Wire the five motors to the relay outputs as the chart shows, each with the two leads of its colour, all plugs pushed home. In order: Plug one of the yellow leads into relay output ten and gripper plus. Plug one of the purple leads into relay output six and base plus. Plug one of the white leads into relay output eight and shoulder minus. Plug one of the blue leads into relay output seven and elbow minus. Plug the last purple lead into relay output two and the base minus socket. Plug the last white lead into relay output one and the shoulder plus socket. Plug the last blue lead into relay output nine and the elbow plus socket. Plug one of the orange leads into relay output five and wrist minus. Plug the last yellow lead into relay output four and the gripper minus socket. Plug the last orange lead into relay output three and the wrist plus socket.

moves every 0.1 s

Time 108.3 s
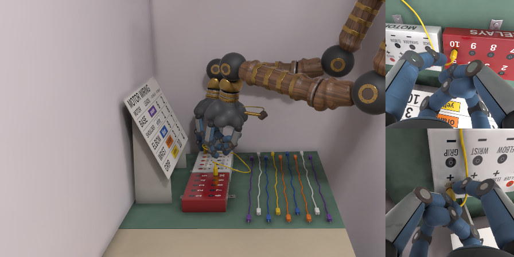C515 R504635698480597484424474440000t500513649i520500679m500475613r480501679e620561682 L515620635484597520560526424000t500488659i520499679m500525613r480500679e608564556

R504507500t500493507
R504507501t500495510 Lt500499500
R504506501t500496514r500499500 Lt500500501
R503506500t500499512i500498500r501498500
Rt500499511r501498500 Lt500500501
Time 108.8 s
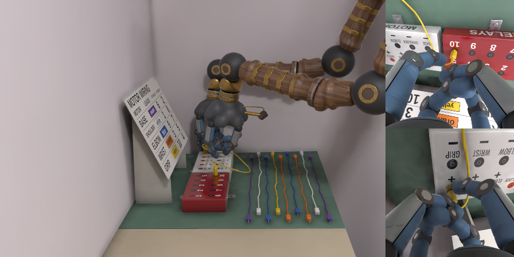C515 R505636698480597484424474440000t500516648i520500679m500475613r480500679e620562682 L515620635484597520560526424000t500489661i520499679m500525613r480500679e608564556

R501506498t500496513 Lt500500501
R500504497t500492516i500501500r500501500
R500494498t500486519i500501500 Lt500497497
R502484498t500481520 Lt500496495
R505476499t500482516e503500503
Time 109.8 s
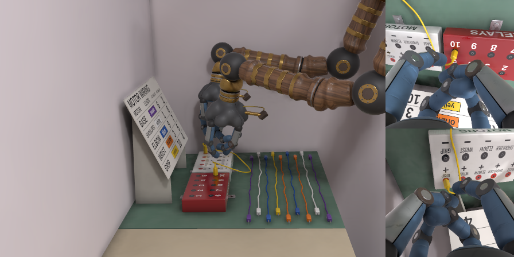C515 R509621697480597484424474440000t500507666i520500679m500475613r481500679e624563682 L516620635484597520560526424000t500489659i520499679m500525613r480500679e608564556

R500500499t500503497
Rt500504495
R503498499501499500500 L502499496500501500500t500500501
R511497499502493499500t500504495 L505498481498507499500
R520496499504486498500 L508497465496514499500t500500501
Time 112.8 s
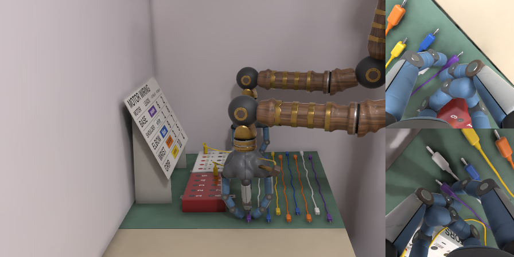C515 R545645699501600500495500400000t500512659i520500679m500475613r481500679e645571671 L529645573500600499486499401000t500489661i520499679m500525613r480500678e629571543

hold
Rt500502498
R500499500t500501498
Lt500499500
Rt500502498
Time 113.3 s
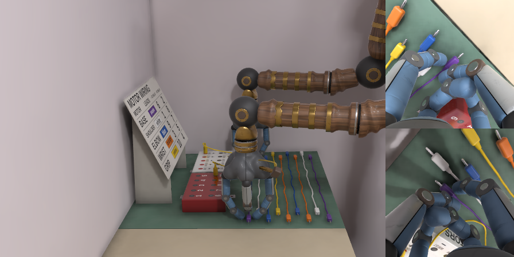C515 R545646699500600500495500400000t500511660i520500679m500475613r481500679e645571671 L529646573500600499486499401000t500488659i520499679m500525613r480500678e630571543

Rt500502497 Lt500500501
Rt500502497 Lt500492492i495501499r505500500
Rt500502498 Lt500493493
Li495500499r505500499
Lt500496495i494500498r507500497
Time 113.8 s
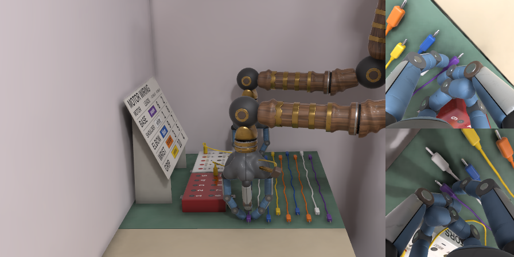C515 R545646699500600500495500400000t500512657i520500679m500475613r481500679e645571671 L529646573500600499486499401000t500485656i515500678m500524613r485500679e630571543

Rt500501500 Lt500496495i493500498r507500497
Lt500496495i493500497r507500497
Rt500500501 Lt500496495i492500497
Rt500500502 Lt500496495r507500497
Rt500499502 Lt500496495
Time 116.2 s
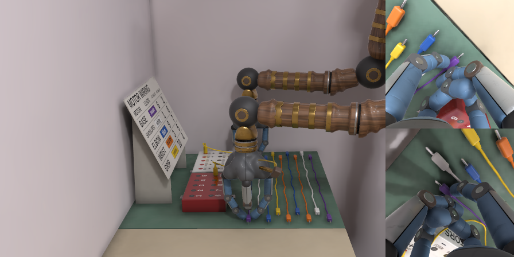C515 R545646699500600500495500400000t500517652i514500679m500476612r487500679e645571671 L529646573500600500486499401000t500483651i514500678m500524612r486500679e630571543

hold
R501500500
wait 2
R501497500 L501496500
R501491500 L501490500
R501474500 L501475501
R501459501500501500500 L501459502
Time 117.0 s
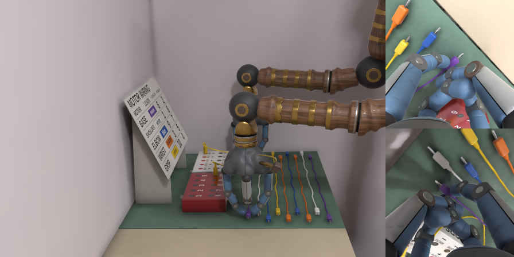C515 R545640699500600500495500400000t500517652i514500679m500476612r487500679e646571670 L529640573500600500486500401000t500483651i514500678m500524612r486500679e630571544

R501453501 L501453502
R499454501500501500500 L499454503
R487461504500502500500 L487461506500499499500
R474471507500503499500 L474472511
R463486510500503499500 L464489514e453488497
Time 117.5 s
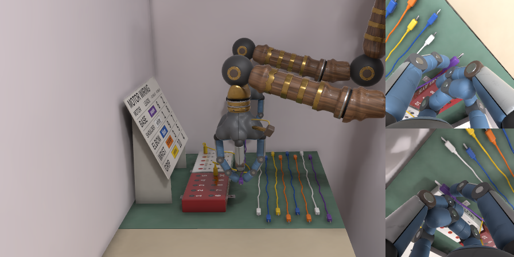C515 R541620701499600501492501400000t500517652i514500679m500476612r487500679e639569675 L526619575499600500488500401000t500483651i514500678m500524612r486500679e621569543

R459502509500503499500e464486527 L462504516
R470521504 L473521514
R484534499500501501500 L488533514
R495532496 L498532510
R499522496 L502523507
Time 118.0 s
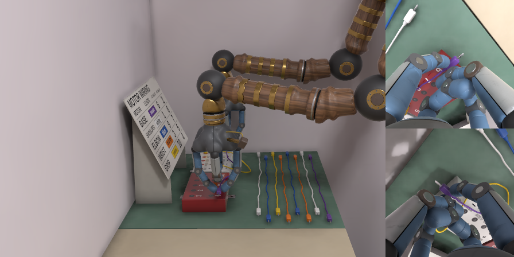C515 R525629703501600501488501401000t500517652i514500679m500476612r487500679e627564682 L511629583501600499487499401000t500483650i514500678m500524612r486500679e607564544

R501512497 L502512503
hold
hold
hold
R501506500 L501506500
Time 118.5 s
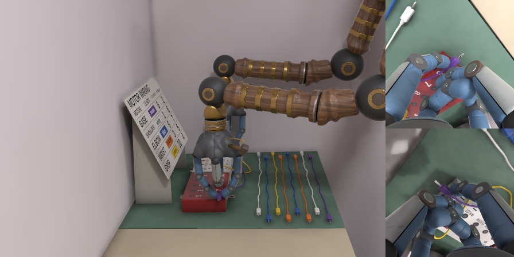C515 R525634703500600501488501401000t500517652i514500679m500476612r487500679e628565682 L511634585500600499487500401000t500483651i514500678m500525612r486500679e607565544

R501511500 L501511500
R501509500 L501510499
R501506501 L501507498
R502506501 L501506497
R501506501 L501506496
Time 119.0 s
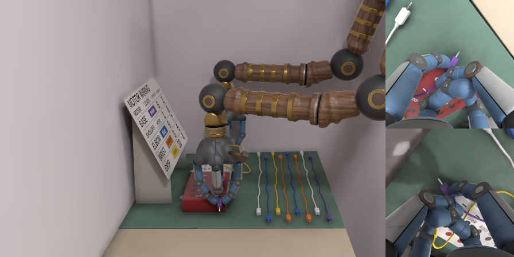C515 R525638703500600501488501401000t500517652i514499679m500476612r487499679e628565682 L511639584500600500487500401000t500483651i514500678m500524612r486500679e607565544

R501507501 L501506497
R501505500 L501505498
R501499500 L501499498
R501491500 L501492498
R501483498 L501484501
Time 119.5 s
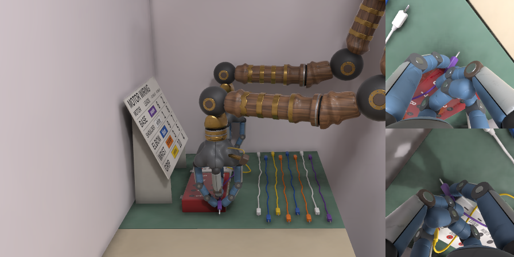C515 R525640704500600501488501401000t500517652i514499679m500476612r487499679e628565682 L511640583500600500487500401000t500483650i513500678m500524612r486500679e608565544

R501476495499501500500 L502477504501499500500
R502465489497504502500 L504470507505494501500
R503457482494508503500 L506466510509489502500
R502456477493510504500 L507464511510487503500
R498461475492511504500 L507465511510486502500
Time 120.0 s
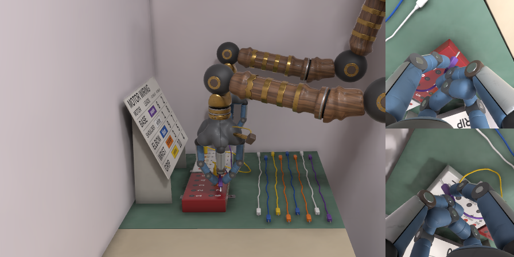C515 R525620697495600494478493403000t500517652i514500679m500476612r487500679e630566680 L512623588496599510501510401000t500483651i513500678m500525612r486500679e612567544

R491475473491512504500 L503473509511486502500
R484489471490514505500 L499482507511487502500
R480497470489515506500 L497490504511487502500
R479500468489514506500 L496495502511486503500
R480500467490514506500 L497498501511486503500
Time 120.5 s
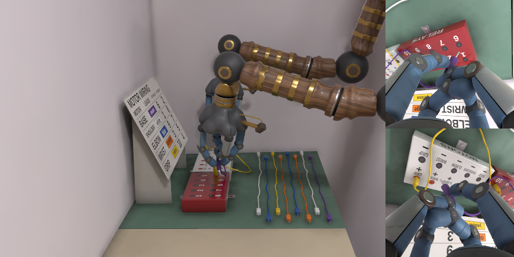C515 R516613680482596479455472415000t500517652i514500679m500476612r487500679e630566677 L511614593486595527526530408000t500483650i513500678m500524612r486500679e619569543

R480500467490514507500 L497499501511487503500
R479500467489514507500 L496500500511487503500
R479500468489515507500 L496501501511486503500
R480501469490515507500 L497503501511486503500
R482504469490514507500 L497506501510487503500
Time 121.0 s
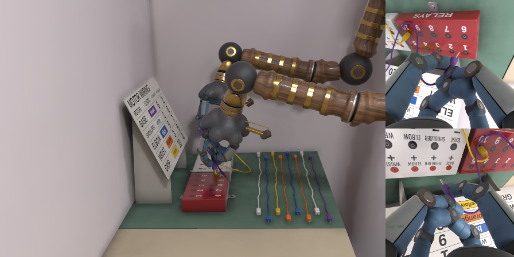C515 R504613662465588468438452437000t500517652i514500679m500476612r487500679e632568672 L508614594472587541546549426000t500483651i513500678m500524612r486500679e629571543

R486516476493510505500 L497518501507491503500
R490529484495506504500 L497529501504495502500
R495531492497504503500 L498530501502498501500
R500526497 L499524500
R502515500 L501513500
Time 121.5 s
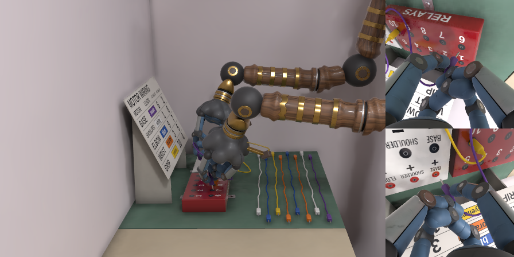C515 R499625654457583465434444449000t500517652i514500679m500476612r487500679e634568670 L506626595466583544551556435000t500483651i513500678m500524612r486500679e633571543

R502504500 L502503500
hold
hold
L501500499
hold
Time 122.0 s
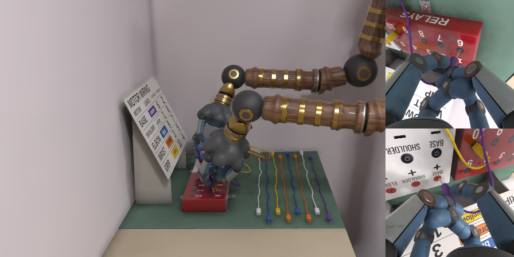C515 R499627654456583466434444449000t500517652i514500679m500476612r487500679e635569669 L506628595466583544551556435000t500483650i513500678m500524612r486500679e633571543

hold
R501500500
R502502502497500504500 L500502501
R503504504495500507500 L499504501
R501504503496500505500 L499503501
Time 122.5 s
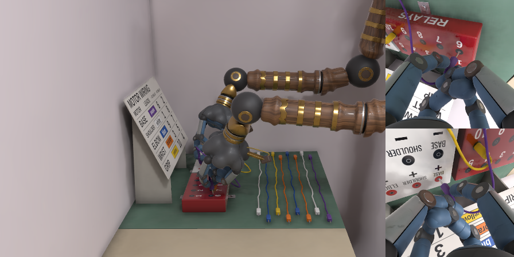C515 R499628655453580463437440451000t500517652i514500679m500476612r487500679e637569669 L506629595466583544551556435000t500483651i513500678m500525612r486500679e633571543

R499502501 L498502502
R497501500500500501500 L497502502
R497502499 L497502501
R498501499 L499501501
R500500500 L500501500
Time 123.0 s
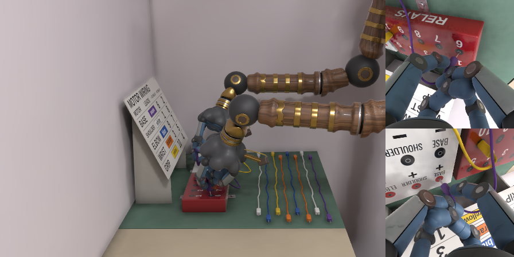C515 R498630655451578461439437452000t500517652i514500679m500476612r487500679e636569670 L504631595466583544551556435000t500483651i513500678m500524612r486500679e631571543

R505501502 L504501496
R508501504501500499500 L507500493499500499500
R506500502505500494500 L506500496495500496500
R501499499509500488500 L501499500491500493500
R497499497511500485500 L499499501489500492500
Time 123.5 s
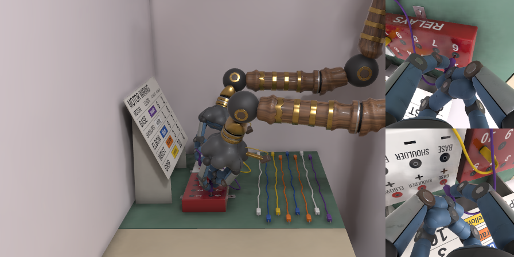C515 R500630656455582465435443449000t500517652i514501679m500476612r486501679e634568670 L506631594469586540553551432000t500483650i513500678m500524612r486499679e629571543

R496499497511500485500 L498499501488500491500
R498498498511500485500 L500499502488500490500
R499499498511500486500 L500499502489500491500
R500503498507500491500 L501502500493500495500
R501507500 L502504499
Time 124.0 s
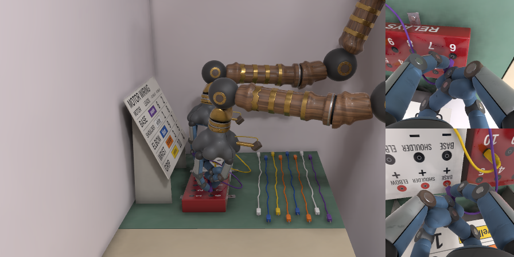C515 R499631656479596484424474441000t500518650i514501679m500476612r487501679e618563672 L505632594484596521560526424000t500482649i513499678m500524612r486499679e616568545

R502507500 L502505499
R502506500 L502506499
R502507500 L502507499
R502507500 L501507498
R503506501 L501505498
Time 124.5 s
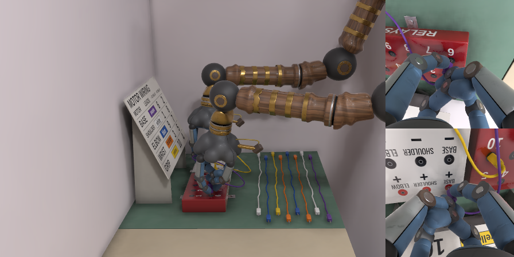C515 R499633656479597484424474441000t500519649i513501679m500476611r487501679e618562672 L506634594484597521560526424000t500482648i513500678m500524611r486499679e616568545

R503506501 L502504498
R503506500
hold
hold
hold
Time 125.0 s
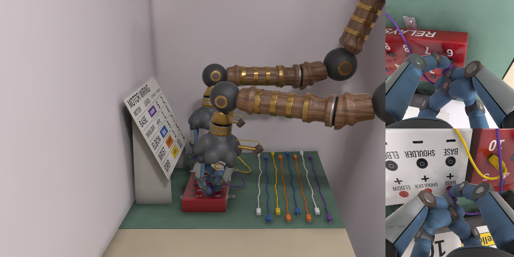C515 R500634656479597484424474441000t500518649i514502679m500477612r487502679e619563672 L506634593484596521560526424000t500482648i513499678m500524611r486499679e616568545

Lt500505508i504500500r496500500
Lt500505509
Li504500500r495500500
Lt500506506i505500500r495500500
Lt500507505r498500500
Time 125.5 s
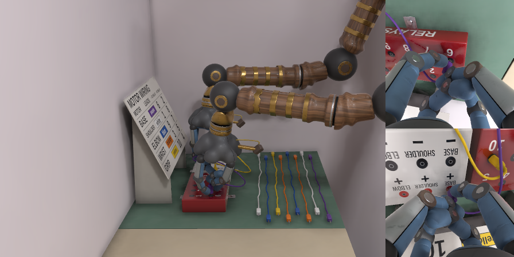C515 R500634656479597484424474441000t500519649i514502679m500477612r487501679e619563672 L506634593484596521560526424000t500483651i517499678m500524612r482499679e616568545

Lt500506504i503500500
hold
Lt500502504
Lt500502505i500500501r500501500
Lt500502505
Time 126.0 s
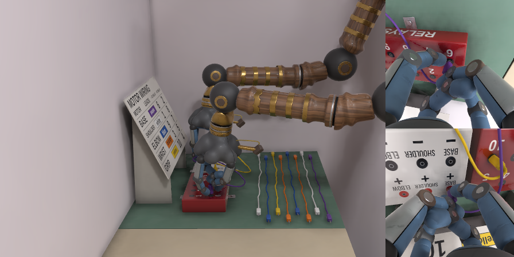C515 R500634656479597484424474441000t500519649i514501679m500476611r487501679e619563672 L506634593484597521560526424000t500484648i521499678m500525612r480499679e616568545

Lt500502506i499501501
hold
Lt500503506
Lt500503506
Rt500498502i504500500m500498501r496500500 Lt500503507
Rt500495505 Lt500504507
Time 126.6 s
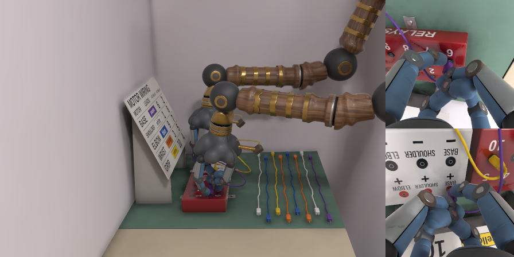C515 R500634656479597484424474441000t500518649i514502679m500477612r486501679e619563672 L506634593484597521560526424000t500483650i520500679m500525612r480500679e616568545

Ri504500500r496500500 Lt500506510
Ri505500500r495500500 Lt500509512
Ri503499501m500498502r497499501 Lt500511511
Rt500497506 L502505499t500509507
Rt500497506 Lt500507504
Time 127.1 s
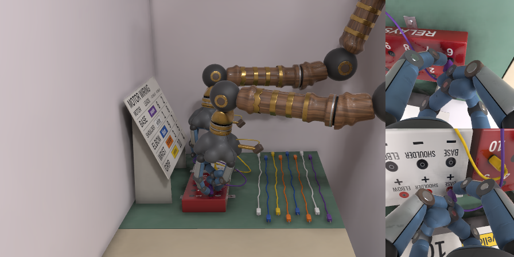C515 R500634656479597484424474441000t500517649i520501679m500475612r480501679e619563672 L506633593484596521560526424000t500486653i520500679m500525612r480500679e616568545

Rt500497507i500499500 Lt500506503
Rt500496507 Lt500506503
Rt500494509 Lt500503504
Rt500491512 Lt500501504
Rt500489513 Lt500500504
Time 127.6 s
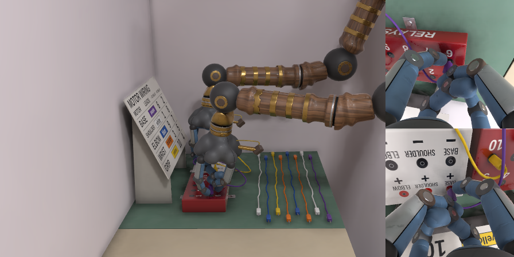C515 R500633656479597484424474441000t500516652i520500679m500476612r480501679e619563672 L506634593484597521560526424000t500486649i520500679m500526613r480500679e617568545

Rt500489511 Lt500501505
Rt500492506 Lt500501506
Rt500494503 Lt500502506
Rt500494504m500499501 Lt500503506
R501506500t500494504 L501504500t500504509
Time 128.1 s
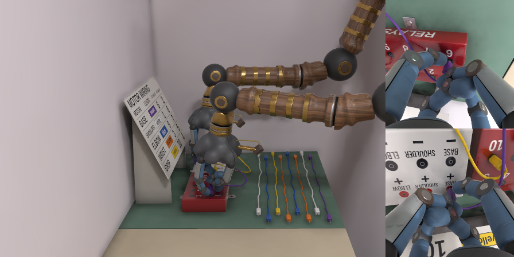C515 R500634656479597484424474441000t500514650i520500679m500475613r480501679e619563672 L506634593484597521560526424000t500484650i520500679m500525612r480500679e616568545

R501506500t500494505 L501506500
R501507499t500494506 L501508500t500507512
R500508498t500494509 L501510500t500510515
R501509499t500493513 L501510500t500512512
R502509500t500492517 L502510499t500514511
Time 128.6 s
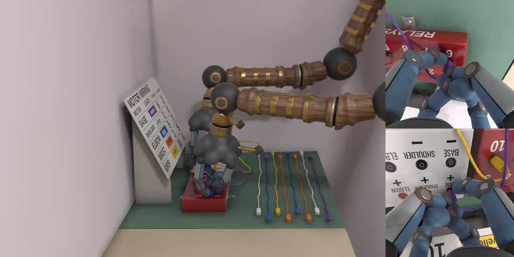C515 R500635656479597484424474441000t500514649i520500679m500474613r480501679e618562672 L506634593483596521559527424000t500484653i520500679m500523612r480500679e616568545

R502507501t500492516 L502511499t500512507
R503508501t500491517 L503510498t500512506
R502509500t500487518 L502509499t500511506
R501509499t500483520 L501507500t500512508
R500509498t500478523 L501506500t500510511
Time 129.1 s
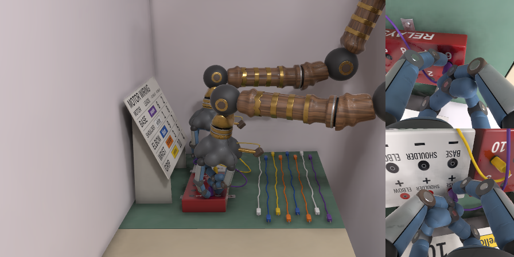C515 R500635657478596484424473441000t500517653i520500679m500476612r480501679e619563672 L506636593484596521560526424000t500488647i519500678m500526613r481500678e616568545

R500510498t500473524 L501506500t500509514i501499501r499501501
R500504498t500471524 L500499501t500506516i502498502
R501494498 L500487501t500502512i502498502
R503484499t500473520 L503477500t500500510i501500500
R508477499t500482512 L506471498t500500506i499501499r501499500
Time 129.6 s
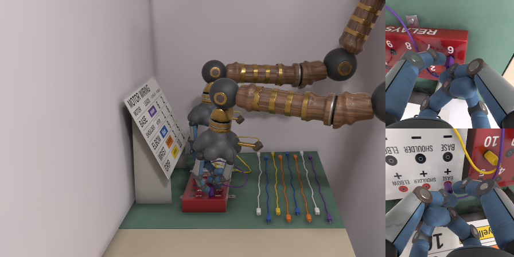C515 R499629656479596484424474441000t500502669i520500679m500474613r480501679e619563671 L506630593484597520560526424000t500490659i521499680m500526613r479501679e616568545

R512475500t500498501 L510471498t500499502
R514479499t500513492 L514478499
R512486498t500516491 L511487499t500499501
Rt500510494 L504494499t500500501
Lt500499500
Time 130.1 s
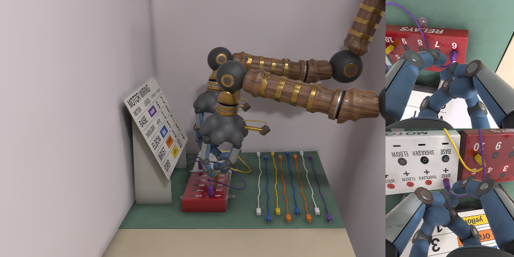C515 R505620656479597485424474441000t500507666i520500679m500475613r480501679e623565671 L511620593484597520560526424000t500491664i520500679m500525612r480500679e620569545

Rt500503498 Lt500497496
Rt500504495
Rt500503496 Lt500497496
Rt500503496 Lt500497497
R502498500t500503496 L503499500
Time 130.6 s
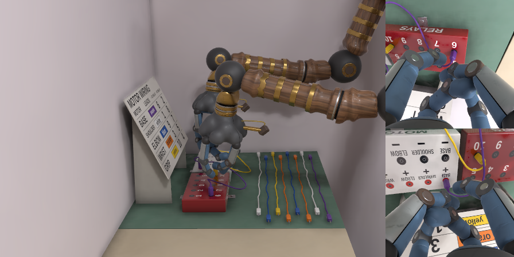C515 R504621656480597484424474441000t500509663i520500679m500475613r480501679e622564671 L511621593484597521560526424000t500489661i520500679m500525612r480500679e620569545

Rt500503496 Lt500498498
hold
Lt500499499
hold
R504499501501499499500t500501500 L502499499499501500500t500499500
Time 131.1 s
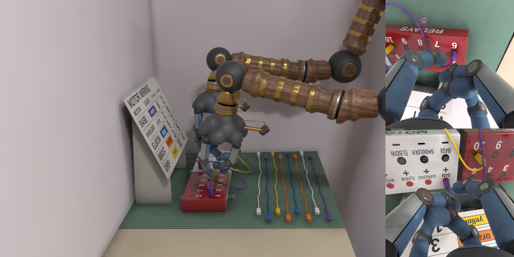C515 R504621656480597484424475440000t500511659i520500679m500475613r480501679e622564671 L511621593484597520560526424000t500489660i520500679m500525613r480500679e620569545

R513498510504494497500 L506498498498506500500
R522497520507488496500t500501501 L510497496496512499500t500500501
R526497524509485495500t500500501e505501508 L512497495495514499500
R526497524510485494500t500500501 L512497496495514499500t500500502
R526497525510486494500t500500501 L512498496495515498500t500499500
